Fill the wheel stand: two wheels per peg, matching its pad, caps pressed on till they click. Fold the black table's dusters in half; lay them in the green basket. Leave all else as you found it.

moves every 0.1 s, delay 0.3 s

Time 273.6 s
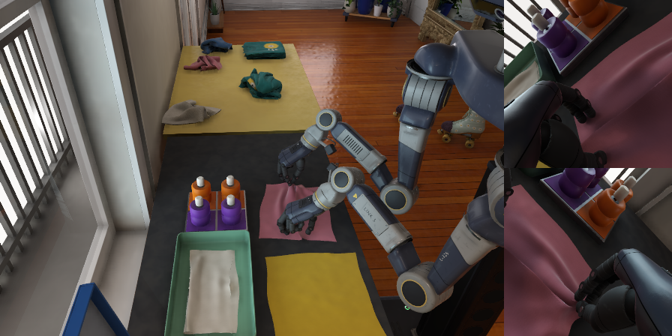C536 R538696506500600501402500482000t516539623i524550625m507551624r489543556l478542551e611679466 L538703457500600500599500488043t515484625i524426625m506425625r490459566l478461560e600679388

Lt500498499i500506500m500505500
Li500506500m500505500
Li500506500m500505500
Li500506500m500506500
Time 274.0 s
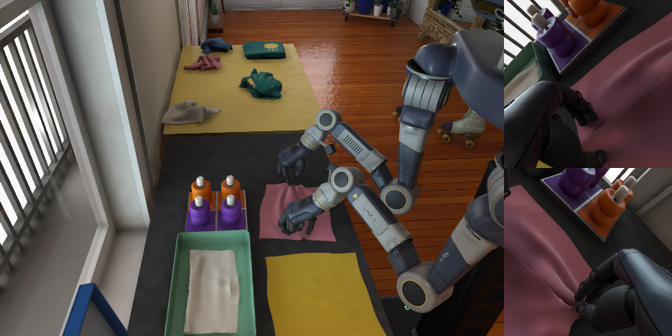C536 R538696506500600501402500482000t516539623i524550625m507551624r489543556l478542551e611679466 L539703457500600500599500488036t515483625i524433626m506430625r490459566l478461560e600679388

Li500507499
Li500507499m500506499
L502501500500500499500i500507499m500506499
Lm500506499
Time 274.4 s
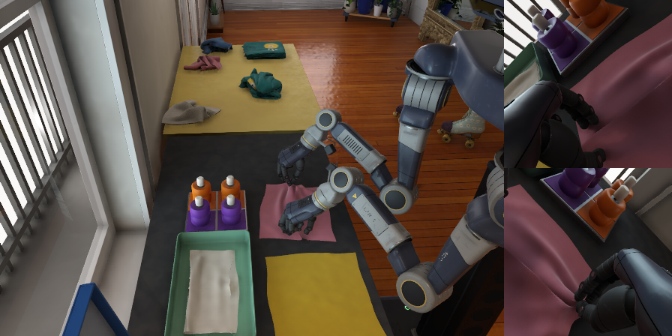C536 R538696506500600500402500482000t516539623i524550625m507551624r489543556l478542551e611679466 L538703457499600500599501488030t515481624i524439626m506435626r490459566l478461560e600679388

Li500504500m500505500
Li500504500m500505500
Li500504500m500505500
Li499505500m500500499
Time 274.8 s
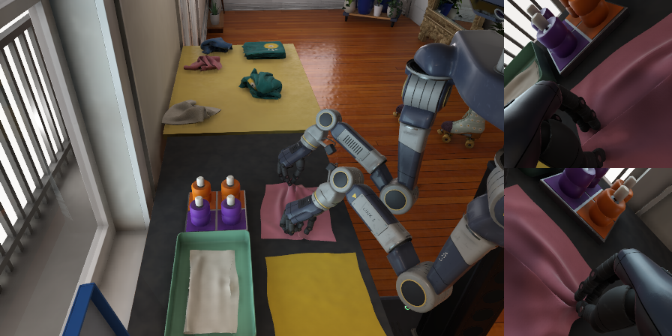C536 R538696506500600501402500482000t516539623i524550625m507551624r489543556l478542551e611679466 L538703457500600500599500488024t515481624i524446625m507439625r490459566l478461560e600679389

hold
Lt500496500i499501499m500502499
Lt501486498i498504498m499508498r500500499l501500499
Lt502476495i498508496m499513496r500500497l501500497
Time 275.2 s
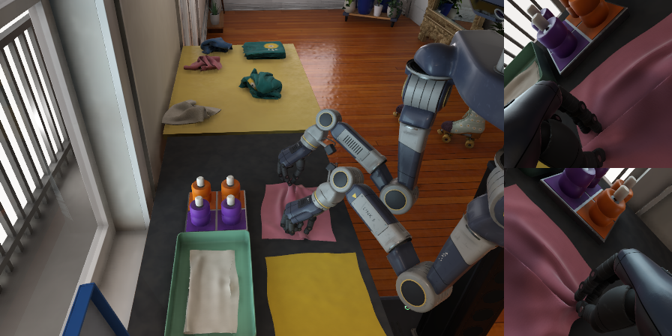C536 R538696506500600501402500482000t516539623i524550625m507551624r489543556l478542551e611679466 L538703457500600500599500488021t515481624i524450625m507440625r490459566l478461560e600679389

Lt503471491i497511495m499515494
Lt502478492i497511495m499511495r500500497l501500497
Lt502485494i497510495m499507497r500500497l501499498
Lt503485495i497512495m499506498l501499498
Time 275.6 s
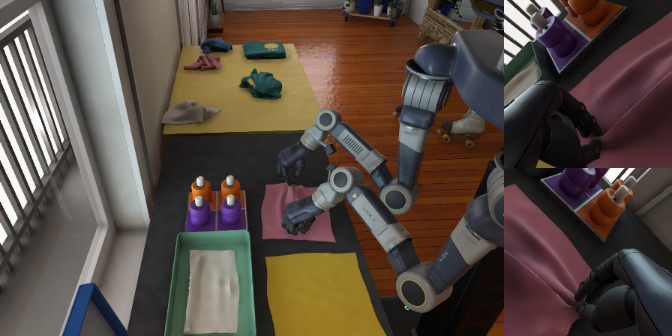C536 R538696506500600501402500482000t516539623i524550625m507551624r489543556l478542551e611679466 L538703457500600500599500488000t515462621i522455623m506452621r490459564l479461557e600679389

Lm500506498r500500497l500500498
Lt503484494m501506498l500500498
Lt504483493i497512494m501506497r500499497l500500498
Lt504482493m501507497l500499498
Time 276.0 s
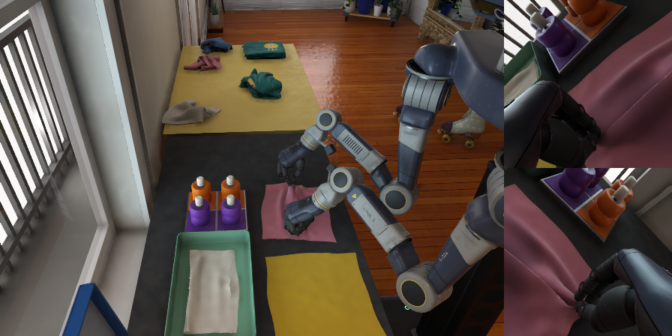C536 R538696506500600501402500482000t516539623i524550625m507551624r489543556l478542551e611679466 L538703457500600500599500488000t514461621i521455624m504456621r490460561l479460554e600679389

L501498499r500499498
L502495499t503481492i495509495m499508496r500499498l500499499
L502493499t503481492l500499499
L501492500i495509495r499499499
